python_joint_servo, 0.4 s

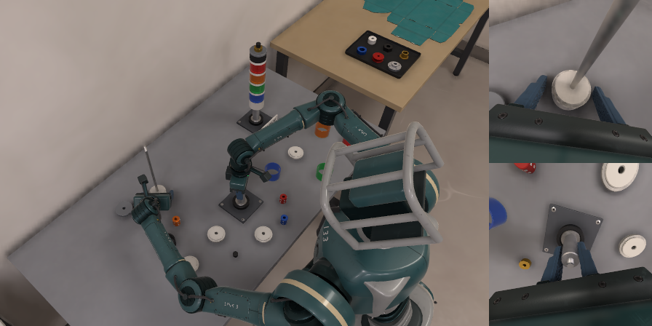R joints 97 19 -102 90 -83 80 -139, 469 -39 74, 0 0 -100, -48 88 0, 25. L joints 59 19 -46 50 -103 53 -42, 704 121 20, 49 -57 -66, -76 -65 0, 78. Torso joints 264. Base. Camera -38 552 1239, 39 -47 -79, -77 -64 0
right.servo_j([1.686, 0.327, -1.778, 1.564, -1.457, 1.402, -2.426])
right.gripper.move(0.025)
left.servo_j([1.027, 0.333, -0.798, 0.865, -1.797, 0.920, -0.727])
left.gripper.move(0.078)
torso.move(0.264)
base.move(0.000, 0.000, 0.000)

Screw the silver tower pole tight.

right.servo_j([1.719, 0.322, -1.821, 1.565, -1.425, 1.369, -1.536])
right.gripper.move(0.016)
left.servo_j([1.028, 0.332, -0.798, 0.863, -1.797, 0.920, -0.727])
